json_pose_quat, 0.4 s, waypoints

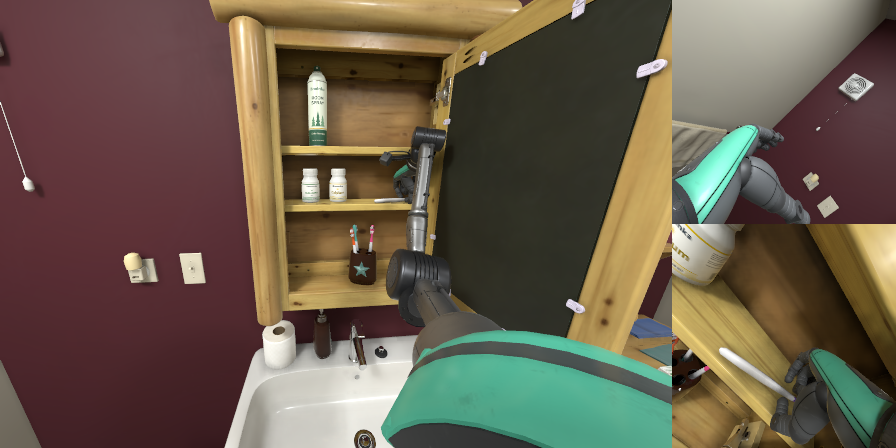R 337 -755 575, -2 -29 -96, 78 -61 17, 12, tips 17 29 105, 17 67 107, 6 44 74, -10 40 66, -21 39 60. L 519 331 581, 46 -89 -8, -89 -45 -8, 96, tips 15 12 123, 21 -106 124, 4 -106 125, -13 -107 122, -28 -104 102. Camera 62 -72 689, 61 -75 -26, -77 -63 0
{"right": {"position": [0.337, -0.755, 0.575], "rotation": [0.127, 0.894, 0.424, -0.071], "gripper": 0.012, "thumb": [0.017, 0.029, 0.105], "index": [0.017, 0.067, 0.107], "middle": [0.006, 0.044, 0.074], "ring": [-0.010, 0.040, 0.066], "little": [-0.021, 0.039, 0.060]}, "left": {"position": [0.519, 0.331, 0.581], "rotation": [0.330, 0.610, -0.408, 0.594], "gripper": 0.096, "thumb": [0.015, 0.012, 0.123], "index": [0.021, -0.106, 0.124], "middle": [0.004, -0.106, 0.125], "ring": [-0.013, -0.107, 0.122], "little": [-0.028, -0.104, 0.102]}}

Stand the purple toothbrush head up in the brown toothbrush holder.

{"right": {"position": [0.337, -0.756, 0.577], "rotation": [0.125, 0.894, 0.424, -0.071], "gripper": 0.014, "thumb": [0.017, 0.027, 0.106], "index": [0.018, 0.066, 0.108]}}
